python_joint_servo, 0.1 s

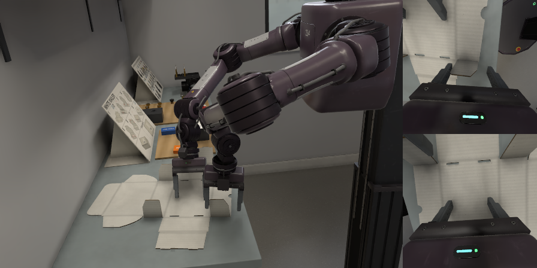R joints 74 20 -107 76 -46 3 56, 499 12 878, 1 39 -92, 100 -2 0, 83. L joints 80 36 -111 110 -65 -22 68, 390 125 908, 9 0 -100, -99 6 -9, 83. Torso joints 850. Base. Camera 357 945 1476, 9 -92 -38, -99 -6 -8
right.servo_j([1.291, 0.350, -1.865, 1.326, -0.796, 0.052, 0.976])
right.gripper.move(0.083)
left.servo_j([1.402, 0.636, -1.939, 1.928, -1.138, -0.377, 1.193])
left.gripper.move(0.083)
torso.move(0.850)
base.move(0.000, 0.000, 0.000)

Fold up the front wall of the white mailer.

right.servo_j([1.279, 0.363, -1.868, 1.362, -0.790, 0.023, 0.984])
right.gripper.move(0.084)
left.servo_j([1.402, 0.635, -1.938, 1.927, -1.139, -0.374, 1.192])
